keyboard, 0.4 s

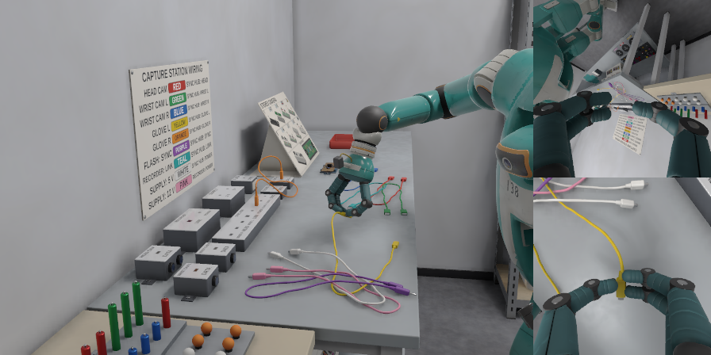R 169 410 1272, -32 93 -21, -66 -6 75, 6, tips 0 -14 129, 12 8 131, -12 10 131. L 289 275 536, -12 66 74, -89 25 -37, 25, tips 0 22 129, 12 -21 130, -12 -21 130. Base. Camera 1275, -1 24 97, 100 3 0

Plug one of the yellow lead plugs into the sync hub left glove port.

R> a38 r31 w67 k11 e15 j14 x6 thumb 0 2 -2 index 0 -1 -1 middle 0 -2 -2
